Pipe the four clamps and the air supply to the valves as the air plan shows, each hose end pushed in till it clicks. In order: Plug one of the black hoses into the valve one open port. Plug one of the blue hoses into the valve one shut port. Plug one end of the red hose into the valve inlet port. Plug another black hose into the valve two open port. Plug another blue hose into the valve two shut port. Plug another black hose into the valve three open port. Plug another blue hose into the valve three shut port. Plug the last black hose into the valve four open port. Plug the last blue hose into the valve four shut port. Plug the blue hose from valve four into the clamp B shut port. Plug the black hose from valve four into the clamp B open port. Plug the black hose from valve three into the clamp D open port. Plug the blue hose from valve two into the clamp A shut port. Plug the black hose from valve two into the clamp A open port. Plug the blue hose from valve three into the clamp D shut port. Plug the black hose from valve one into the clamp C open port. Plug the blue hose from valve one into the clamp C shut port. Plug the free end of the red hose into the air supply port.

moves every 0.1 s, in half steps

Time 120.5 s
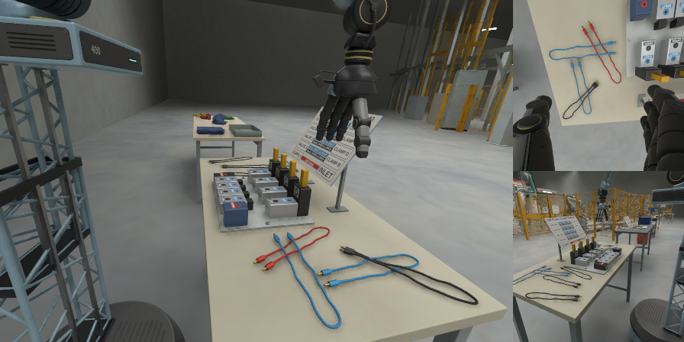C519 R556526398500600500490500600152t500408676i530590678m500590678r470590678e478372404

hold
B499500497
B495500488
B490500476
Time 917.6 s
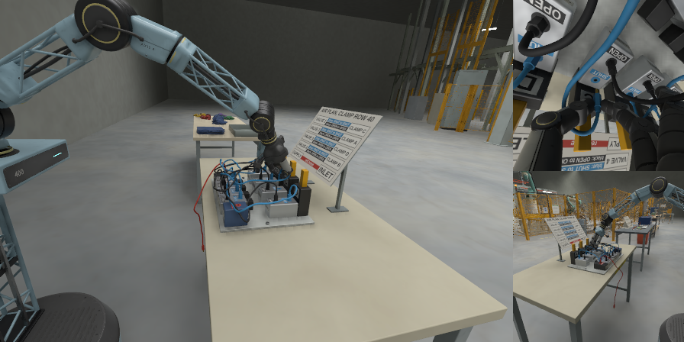C519 R526578474532584543429491570006t500483675i530600674m500512677r470594676e406466415

R502508500
hold
hold
R500502500
hold
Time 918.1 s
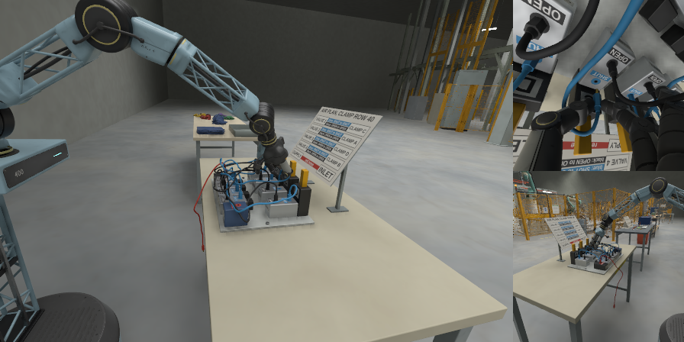C519 R526579474532584544429491570006t500483675i530601674m500512677r470595676e407466415

hold
hold
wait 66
R500510498500500496500
R496518496502500494500
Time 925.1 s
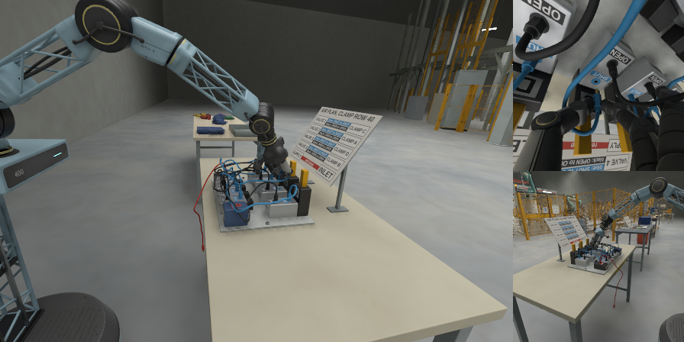C519 R526580474533584544429492570006t500483675i530601674m500512677r470595676e407466415

R496522494502502494500
R496520494502502494500
R500516500
R504514504
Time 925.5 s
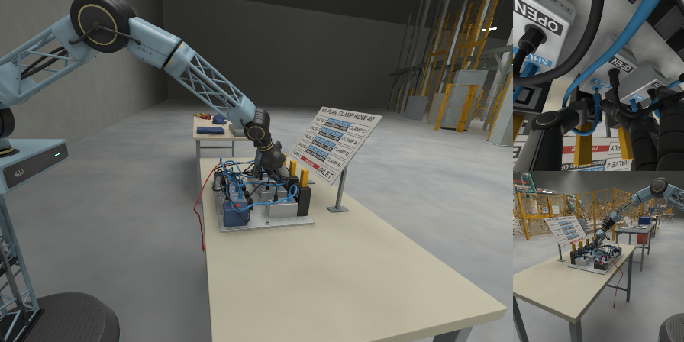C519 R525583473536582545429493570006t500483675i530601674m500512677r470596676e407467411

R508510507
R507508508
R504508506
R504508504
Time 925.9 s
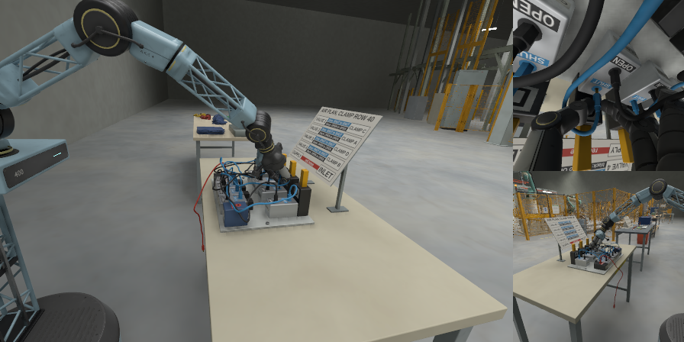C519 R526585474536582545429492570006t500483675i530601674m500512677r470597675e408469412

R504510504
R502510500
R500512500
R500514500
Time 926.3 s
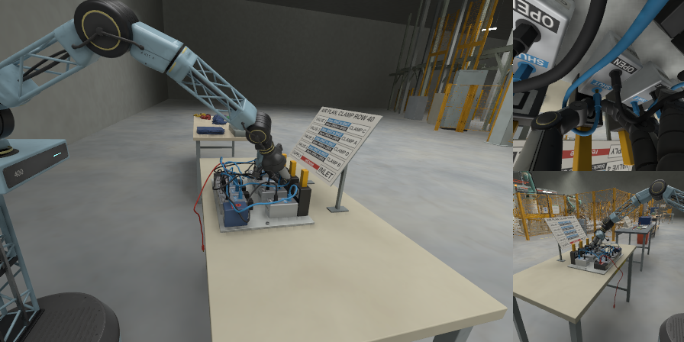C519 R527585474536582545429492570006t500483674i530601674m500512677r470597675e408469412

hold
R500512500
hold
hold
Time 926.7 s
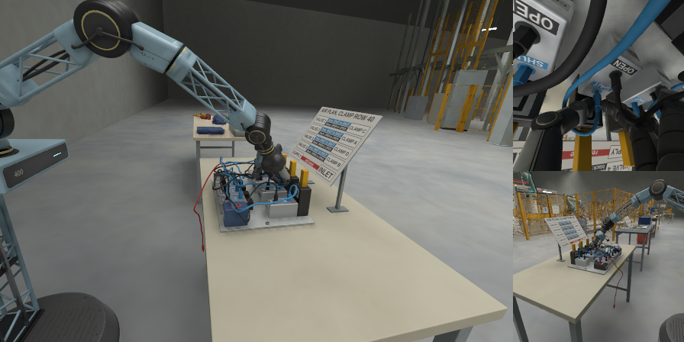C519 R526586474536582545429492570006t500483674i530601674m500512677r470597675e408469411

R502518502
R502528502
R502532502
R502532502
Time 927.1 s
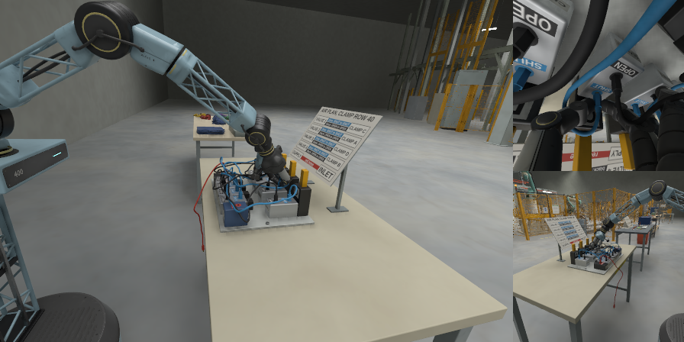C519 R527587474536581545429492570006t500483674i530601674m500512677r470597675e409470411

R502536502
R500536502
R500530502
hold
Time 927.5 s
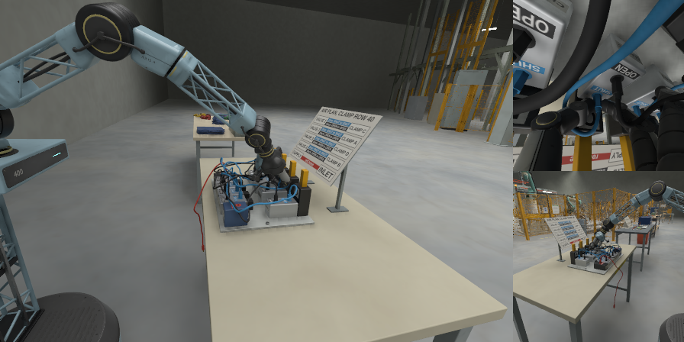C519 R527588474536581545429492570006t500483674i530600674m500512677r470597675e409471411

hold
R500518500
R500508500
R500504500
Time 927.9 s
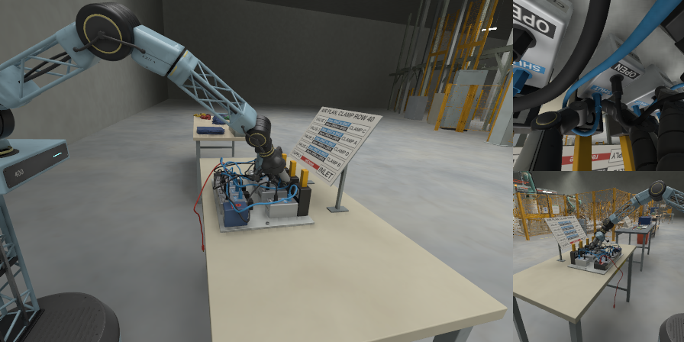C519 R527588474536582545429492570006t500483674i530600674m500512677r470597675e409471411

R500500500
hold
R502500500
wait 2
Rt500527486i500502499m500458473r500500501
Rt500513494i500511493m500477487r500512494
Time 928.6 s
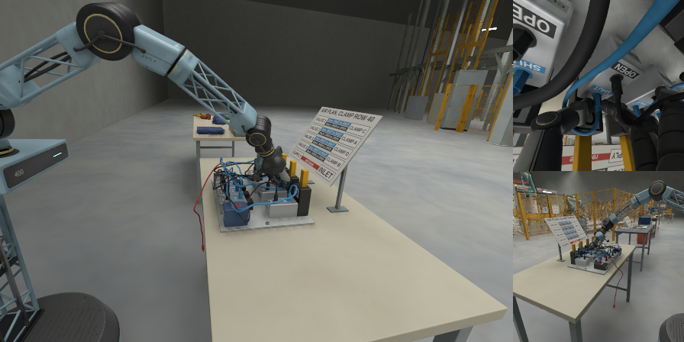C519 R527588474536582545429492570006t500483674i530601674m500512677r470598675e409471412

R500498500498500500500t500497500i500514491m500502498r500520488
R500496500t500491502i500520486m500511501
R498484498498500498500t500491502i500516487m500512501r500516488
R494470494498500498500t500492502i500515487m500512502r500513488e485474509
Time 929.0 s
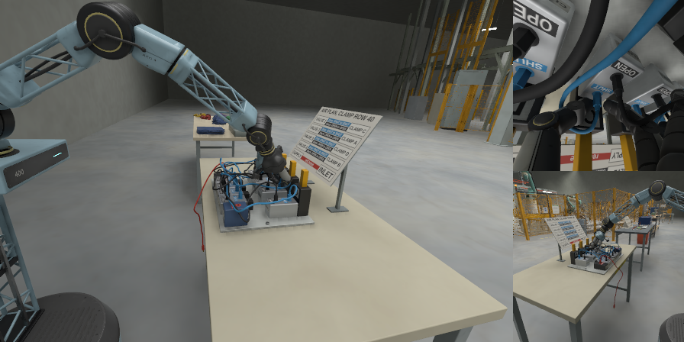C519 R527587474535582544429493571020t500477676i530620661m500521678r470617664e408469412

R487450483t500494501i500511490m500504501r500512489
R484432469t500495500i500506494r500509491
R480416445i500498502m500498500r500504496
R477410425i500496503r500500499
